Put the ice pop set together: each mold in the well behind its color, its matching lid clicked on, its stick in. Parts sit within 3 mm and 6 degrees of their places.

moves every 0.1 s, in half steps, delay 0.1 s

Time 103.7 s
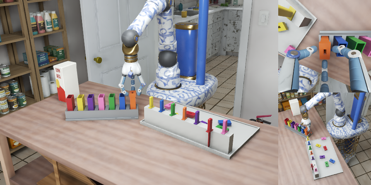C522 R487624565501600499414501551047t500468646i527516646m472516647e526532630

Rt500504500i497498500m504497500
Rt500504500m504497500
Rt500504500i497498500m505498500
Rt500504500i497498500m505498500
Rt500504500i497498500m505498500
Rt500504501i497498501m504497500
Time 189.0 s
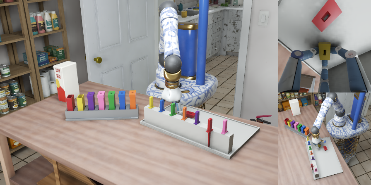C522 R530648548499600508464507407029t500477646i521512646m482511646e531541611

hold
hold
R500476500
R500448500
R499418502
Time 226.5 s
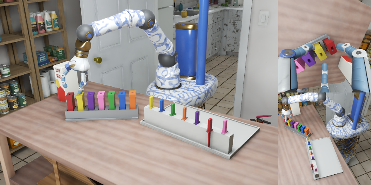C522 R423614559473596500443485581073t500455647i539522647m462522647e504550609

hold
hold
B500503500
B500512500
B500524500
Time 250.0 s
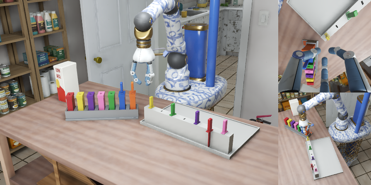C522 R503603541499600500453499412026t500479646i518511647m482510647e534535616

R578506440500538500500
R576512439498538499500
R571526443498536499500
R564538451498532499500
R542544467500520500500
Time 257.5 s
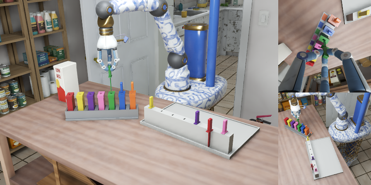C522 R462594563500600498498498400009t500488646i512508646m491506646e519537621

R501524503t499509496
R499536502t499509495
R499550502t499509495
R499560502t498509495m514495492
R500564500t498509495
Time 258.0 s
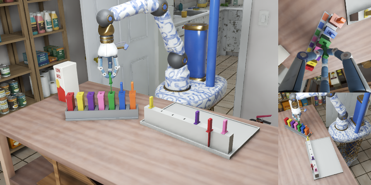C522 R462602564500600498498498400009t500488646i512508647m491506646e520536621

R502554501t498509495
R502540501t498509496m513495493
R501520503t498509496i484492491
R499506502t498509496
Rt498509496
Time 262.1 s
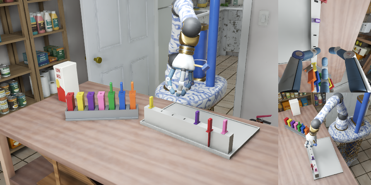C522 R535605512479595476411471465027t500478646i519511647m482511647e547537607

R584506442482536495500
R584508442481536497500
R586510443481534497500
R587512441481534497500
R581518442482532495500
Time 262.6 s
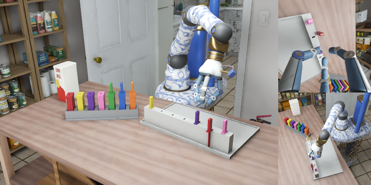C522 R558607497473592470404472499027t500478646i519511647m482511647e559547595

R575524448482528495500
R554530463486520496500
R529530480491512499500
R510520492
hold
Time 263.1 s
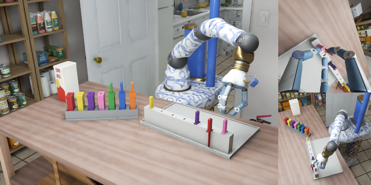C522 R573613485469589466406476524027t500478646i519511647m482511647e570560585

R500500500498500499500
hold
hold
hold
hold
R492508495501498498500
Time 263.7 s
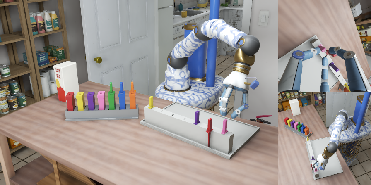C522 R574614485469588465406477525027t500478646i519511647m482511647e571560585

R486516489502498497500
R488526490
R494530494502500497500
R498530499
R498526499
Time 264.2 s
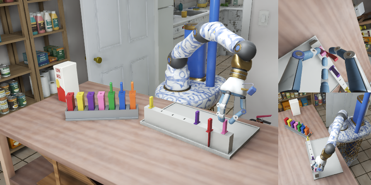C522 R572620483471589466405478524027t500478646i519511647m482511647e569562583

R499516502
hold
hold
hold
Rt500502500i497498500m502498500
Rt500504500i495497500m504497500
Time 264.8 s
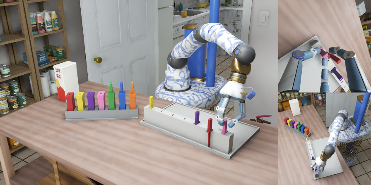C522 R572623483471590466405478524027t500478646i519511647m482511647e569562583

Rt500504500m504497500
Rt500504500i495497500m505497500
Rt500504501i495497500m505497500
Rt500504501i495497500m505498500
Rt500505500i495497500m505497500
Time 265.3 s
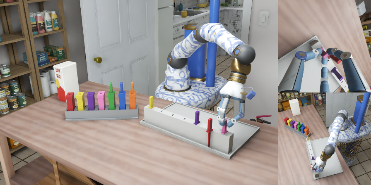C522 R572623483471590466405478524015t500484647i513507647m487507647e569562583

Rt500502499i498499499m502499499
Rt500505497i492496495m507496496
Rt500509495i487493492m511493493
Rt500512494i485491491m514492491
Ri487492492
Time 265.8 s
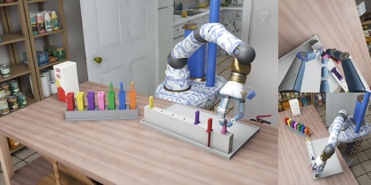C522 R572623483471590466405478524009t500486646i510506646m490506647e569562583

hold
Rm513492492
hold
R500496500
R500476500
R500452500
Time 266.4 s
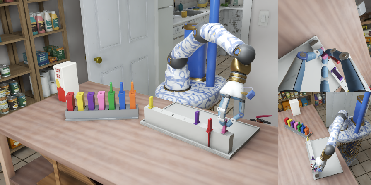C522 R572623483471590466405478524008t500487646i509506646m490506646e569562583

R500430500
R500420500
R497414501496500500500
R492414505493498500500
R469414519491494499500
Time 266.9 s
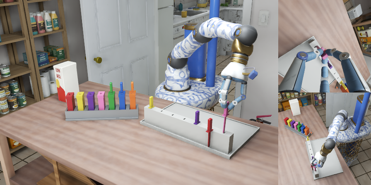C522 R571603483472589464405479524008t500487646i509505646m490506646e568562583

R444424533489488498500
R418442548492486497500
R407462555498484499500
R403480557503484499500
R402490559504484500500
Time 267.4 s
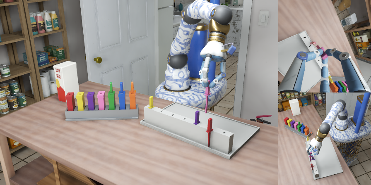C522 R554588493477587456403481514008t500487646i509505646m490506646e558544599

R401496560506486502500m512491492
R402498559506486502500
R400498558507486500500
R400496558507484500500
R400498558507484500500
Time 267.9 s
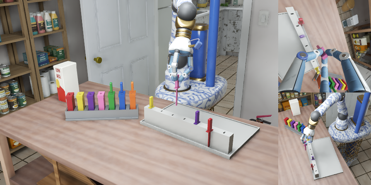C522 R528587509482589457402480499008t500486646i509505646m490506646e547534615

R400498558506484502500i489493494
R402496559504484500500
R402498559504484500500
R400498558504484500500
R400498558504484500500
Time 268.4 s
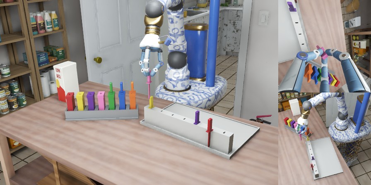C522 R503587524488590458403480484008t500486646i509505646m490506646e540531625

R402498559504484500500
R402498559506484502500
R401498556504484500500
R400498558504484500500t500510495i490494494m511491493
R400500558504484500500t500509496i492495496m510492494
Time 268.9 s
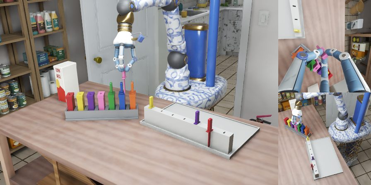C522 R477586538494591460407480470008t500486646i509505646m490506646e533531626

R403502557504484500500t500508496i493496496m508493494
R405510556503486499500
R413514552503486499500
R436520538502490501500
R462524523502494501500
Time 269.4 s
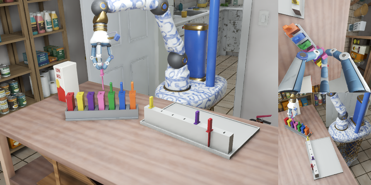C522 R453588553499593462412482457008t500486646i509506646m489506646e521535623

R485518509
hold
R500500500
hold
hold
hold
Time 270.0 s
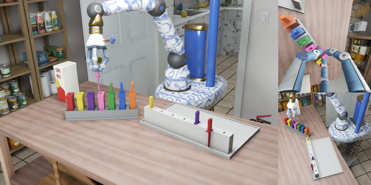C522 R450591555499593463413481455008t500486646i509506646m489506646e518537623

R500502514498498499500i494495497m509493495
R501504529498496499500
R502506539498496499500
R503508537
R502512527498498499500
R501518517
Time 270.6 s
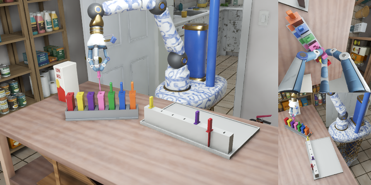C522 R450593561501592461414481453009t500486646i510505647m489506646e519535627

R500520507
R501524503
R500536500
R498550499
R498562499
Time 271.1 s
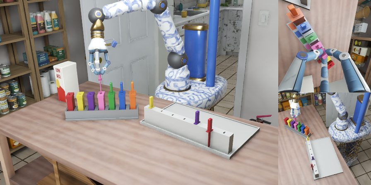C522 R450599564501592461414481453009t500486646i510505647m489506646e520535627

R500564500
R500554500t499509496i493495496m510492494
R500540500t499510495i492494495m511491493
R500522500t499509496i494496497m509493495
Rt499509496
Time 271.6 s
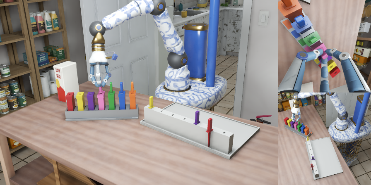C522 R450613563501592461414481453008t500486646i510505646m489505646e517536626

Rt499509496
Rt499510495i492495495m510491493
Rt499507497i495497498m507494496
Rt500502499i498499499m502498499
Rt500499500i501500500m499500500
Rt500499500i501501500m499501500
Rt500498500i502501500m498501500
Rt500498500i502501500m498501500
Rt500494500i506503500m494503500
Rt500494500i507504500m494503500
Rt500496500
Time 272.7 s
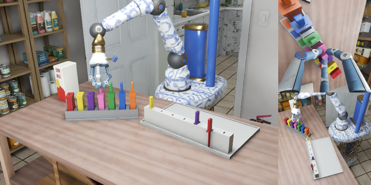C522 R450614563501592461414481453016t500482647i513507647m486508646e517536626

Rt500499500
Rm499501500
hold
R500496500
R500476500
R504456498
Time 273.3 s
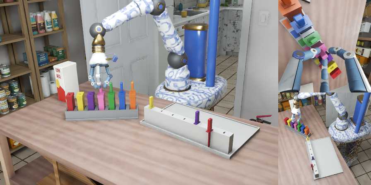C522 R450614563501592461414481453027t500479647i519511647m482510646e517536626

R526442485503504499500
R550440470505510496500
R575456453508514495500
R590478443508518495500
R598494439509520496500
